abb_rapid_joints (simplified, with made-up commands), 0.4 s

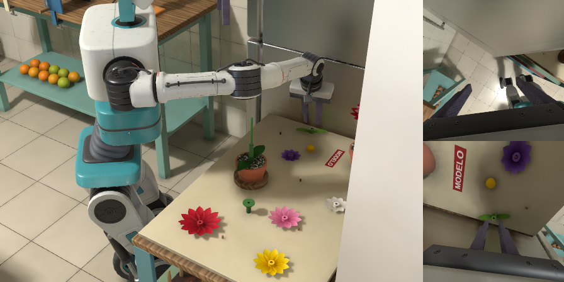R joints 93 8 -109 53 -69 58 -20, 631 -7 887, 17 29 -94, -87 50 0, 30. L joints 146 55 -117 105 124 -103 46, 378 287 1155, 0 0 -100, 0 -100 0, 128. Torso joints 358. Base. Camera 145 -1532 1890, 8 82 -57, 99 -12 -3
T_ROB_R: MoveAbsJ [93.1,8.3,-109.2,53.1,-69.1,58.2,-20.1], v10, fine, tool0;
T_ROB_R: g_MoveTo 29.7;
T_ROB_L: MoveAbsJ [145.9,55.1,-116.7,104.8,124.3,-102.7,46.2], v10, fine, tool0;
T_ROB_L: g_MoveTo 128.0;
Set_torso [358.2];
Set_base [0.0,0.0,0.0];

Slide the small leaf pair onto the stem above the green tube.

T_ROB_R: MoveAbsJ [90.3,7.5,-109.7,51.4,-70.0,56.2,-21.1], v80, fine, tool0;
T_ROB_R: g_MoveTo 24.7;
Set_base [-0.1,0.0,0.0];
